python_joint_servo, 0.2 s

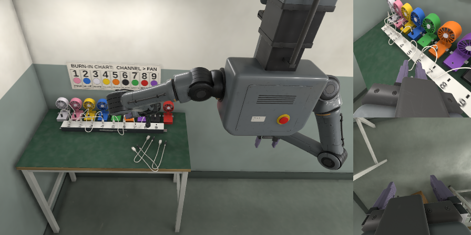R joints -25 26 -33 127 70 -97 -30, 219 -234 126, 0 0 -100, 0 -100 0, 94. L joints 9 72 -50 102 -9 -68 98, 425 568 166, 42 65 -64, 59 -73 -35, 22. Torso joints 598. Base. Camera -762 420 1133, 77 -9 -63, -7 -100 7
right.servo_j([-0.429, 0.452, -0.572, 2.216, 1.230, -1.686, -0.521])
right.gripper.move(0.094)
left.servo_j([0.151, 1.254, -0.864, 1.773, -0.158, -1.181, 1.711])
left.gripper.move(0.022)
torso.move(0.598)
base.move(0.000, 0.000, 0.000)

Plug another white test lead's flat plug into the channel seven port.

right.servo_j([-0.430, 0.453, -0.573, 2.216, 1.230, -1.686, -0.520])
left.servo_j([0.179, 1.324, -0.993, 1.809, -0.004, -1.112, 1.554])
